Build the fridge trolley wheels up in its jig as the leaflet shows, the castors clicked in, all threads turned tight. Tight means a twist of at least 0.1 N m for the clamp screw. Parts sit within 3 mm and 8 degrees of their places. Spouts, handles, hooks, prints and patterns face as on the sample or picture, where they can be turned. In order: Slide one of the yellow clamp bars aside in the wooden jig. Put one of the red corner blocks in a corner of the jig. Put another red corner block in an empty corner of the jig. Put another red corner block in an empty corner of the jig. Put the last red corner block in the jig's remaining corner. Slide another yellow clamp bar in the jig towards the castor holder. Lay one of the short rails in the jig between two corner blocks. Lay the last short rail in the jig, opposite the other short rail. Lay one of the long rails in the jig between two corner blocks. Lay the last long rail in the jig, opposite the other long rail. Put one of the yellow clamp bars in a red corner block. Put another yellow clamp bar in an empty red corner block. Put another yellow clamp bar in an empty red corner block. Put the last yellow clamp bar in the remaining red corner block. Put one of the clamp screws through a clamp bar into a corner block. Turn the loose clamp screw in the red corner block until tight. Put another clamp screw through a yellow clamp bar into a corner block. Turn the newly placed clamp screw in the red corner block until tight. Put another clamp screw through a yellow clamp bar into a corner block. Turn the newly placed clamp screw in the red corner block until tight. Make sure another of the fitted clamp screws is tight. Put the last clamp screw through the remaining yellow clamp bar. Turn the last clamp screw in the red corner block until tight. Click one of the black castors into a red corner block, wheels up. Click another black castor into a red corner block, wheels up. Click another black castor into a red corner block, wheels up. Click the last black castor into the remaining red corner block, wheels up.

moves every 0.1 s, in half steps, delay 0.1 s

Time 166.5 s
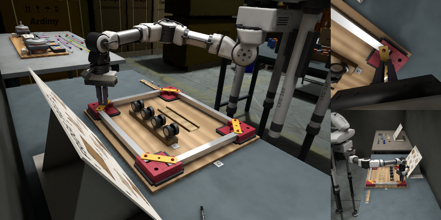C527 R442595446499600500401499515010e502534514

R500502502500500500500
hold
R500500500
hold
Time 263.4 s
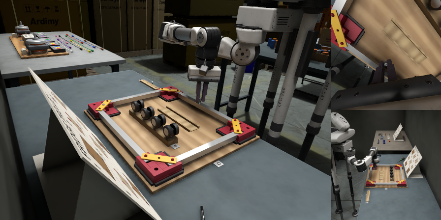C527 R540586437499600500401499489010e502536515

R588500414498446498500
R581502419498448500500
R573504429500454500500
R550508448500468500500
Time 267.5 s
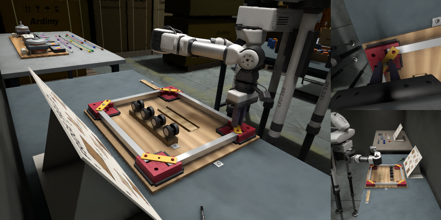C527 R565596413499600500419499442018e499538476

R500496500
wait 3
R500500500500500500482
hold
hold
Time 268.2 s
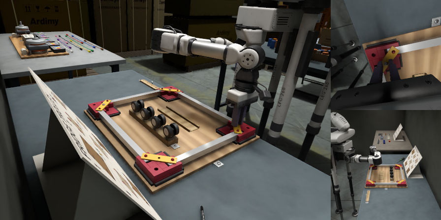C527 R565595413499600500419499442018e499538476

hold
hold
hold
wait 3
R500500500500508500500
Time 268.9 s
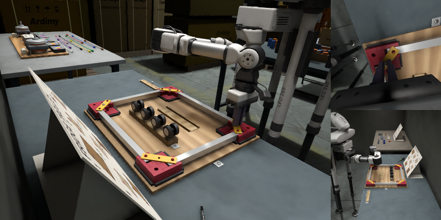C527 R565595413499600500419499442010e499538476

R500500500500546500500
R500500500500588500500
R500500500500608500500
R500500500500612500500
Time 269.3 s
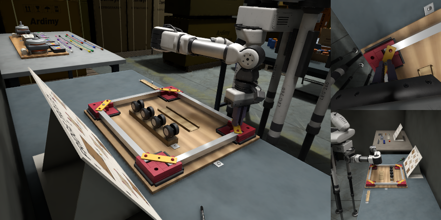C527 R565595413499600499402499481010e500535476

R500502500500614500500
R500502500500614500500
R500502500500612500500
R500502500500612500500
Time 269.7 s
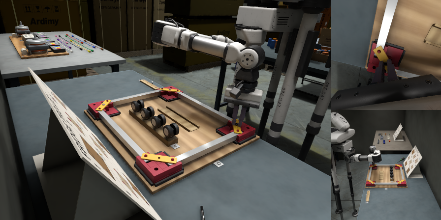C527 R565595413499600499420500559010e501529477

R500502502500614500500
R500502502500614500500
R500502500500614500500
R500502500500614500500
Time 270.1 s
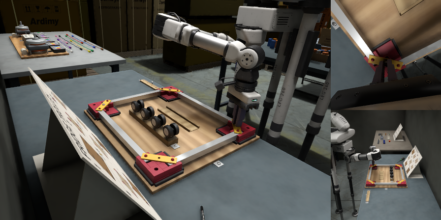C527 R565595413499600499490501599010e502523477

R500502500500612500500
R500502500500612500500e500502500
R500502500500614500500e498508500
R500502500500614500500
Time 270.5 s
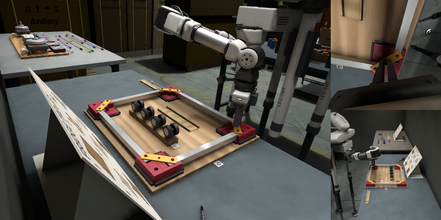C527 R565595413499600499567501575010e503521478

R500502500500612500500e500500500
R500502500500612500500e496514499
R500502500500614500500
R500502500500614500500e500500500
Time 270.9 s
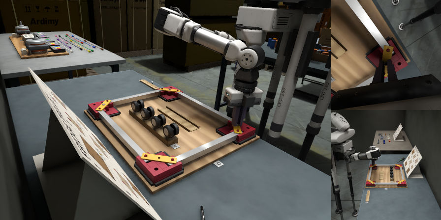C527 R565595413500600499600500501010e503520478

R500502500502614500500e496514499
R498502500502614500500
R500502500500612500500e504490499
R500502500500612502500e497510497
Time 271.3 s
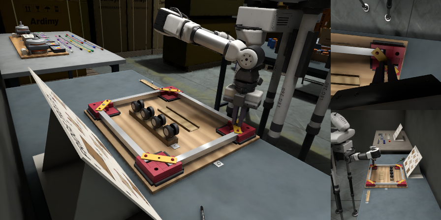C527 R565595413500600500568500427010e503519478

R500502500500614500500
R500502500500608500510e504486501
R500502500500580500508
R500502500502550500500
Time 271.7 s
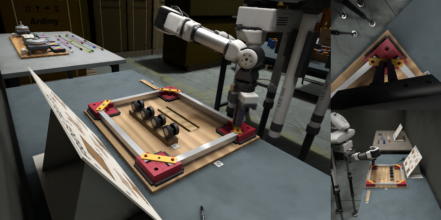C527 R565595413499600499496499400010e504518478

R500502500502524500500
R500500500
hold
hold
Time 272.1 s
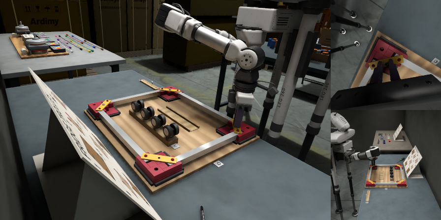C527 R565596413500600500480500402018e504517477

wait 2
R500500500498454500500
R500500500498406500500
R500500500500388500500
R500500500500388500500e491534496
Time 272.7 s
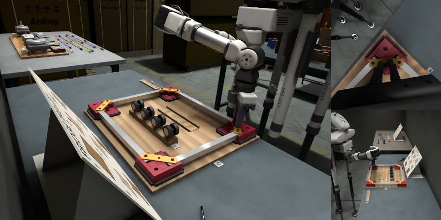C527 R565596413499600499524499403018e503521478

R500500500500386500500
R500500500500386500500
R500500500500386500500
R500500498500386500500
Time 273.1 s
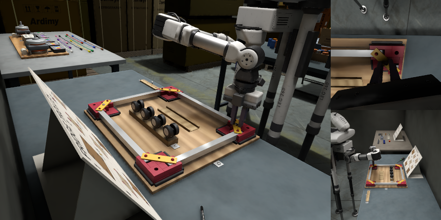C527 R565596413499600500588500452018e501528477

R500500498500388500500e491534498
R500500500500388500500
R500500500500386500500
R500500500500386500500
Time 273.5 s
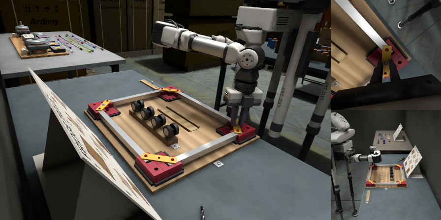C527 R564596413499600500595501532018e500534476

R502500500500388500500
R500500500500388500500
R500500500500386500500
R500500500500386500500
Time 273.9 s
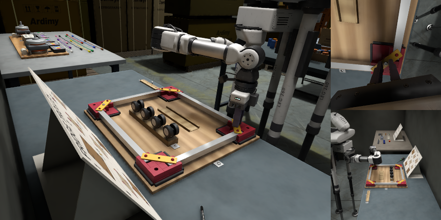C527 R565596413499600499540501592018e499538476

R500500500500386500500
R500500500500386500500e498526498
R500500500500388500500
R500500500500388500500
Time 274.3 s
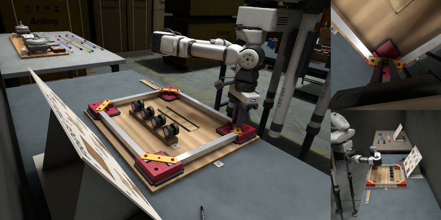C527 R565595413499600499459500591018e499543475

R500500500500386500500
R500500500500386500500
R500500500500386500500
R500500500500388502500
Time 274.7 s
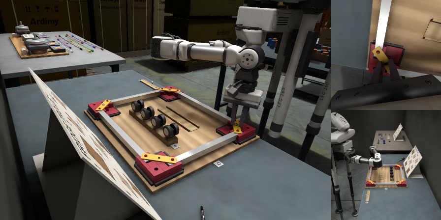C527 R565595413500600499405500531018e499546475

R500500500500388502500e501522494
R500500500500392500482
R500500500500418500500
R500500500500450500500
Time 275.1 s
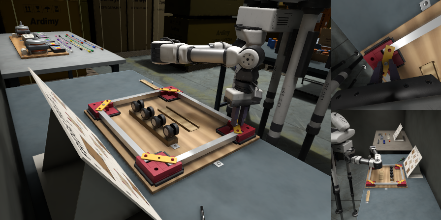C527 R565595413500600499411499454018e499550474

R500500500500478500500
hold
hold
hold
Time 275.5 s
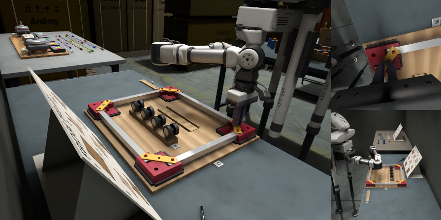C527 R565595413500600499419499441010e499550474

hold
R500500500500546500500
R500500500500592500500
R500500500500612500500
R500500500500612500500
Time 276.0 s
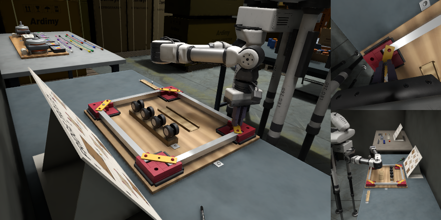C527 R565595413499600499400499491010e499548475

R500500500500612500500e500490500
R500500500500614500500
R500500500500614500500
R500500500500614500500
